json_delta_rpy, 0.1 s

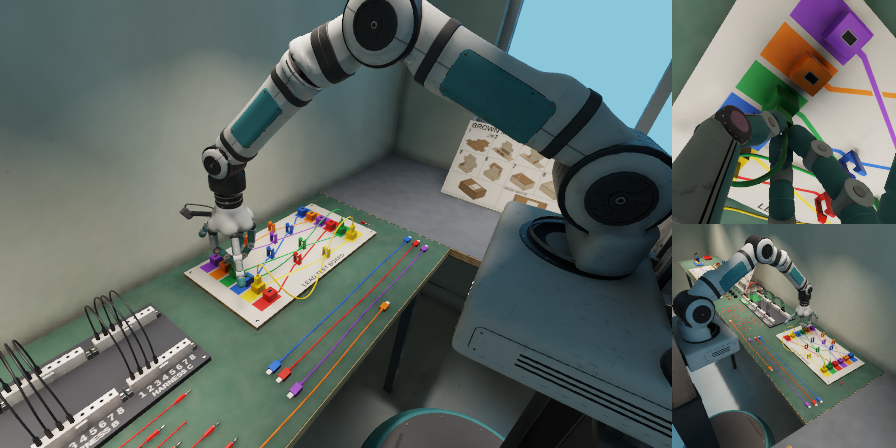R 691 75 834, 1 0 -100, -34 -94 0, 4, tips 0 -11 147, 111 -36 130, 6 6 147, -7 6 147, -112 -36 129. Base. Camera 162 532 1367, 41 -74 -54, -85 -52 7

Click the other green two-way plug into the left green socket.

{"arm": {"position": {"x": -0.6, "y": 0.5, "z": -0.4}, "grip": 0.00, "thumb": {"thumb_x": 0.0, "thumb_y": 1.3, "thumb_z": -0.5}}}
